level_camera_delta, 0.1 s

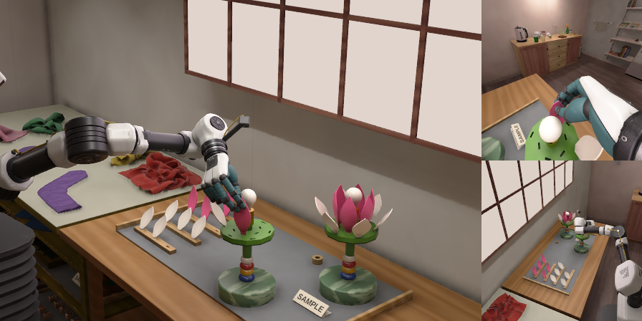R 5 644 1520, 51 80 -30, -34 -13 -93, 0, tips 15 40 124, 24 54 126, 6 53 126, -10 41 61, -22 40 55. Base. Camera 915, 0 33 94, 100 -1 0

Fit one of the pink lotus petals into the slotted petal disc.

R501506500500500501500t500504499i499498499m501498499r500500500l500500500 B500500500
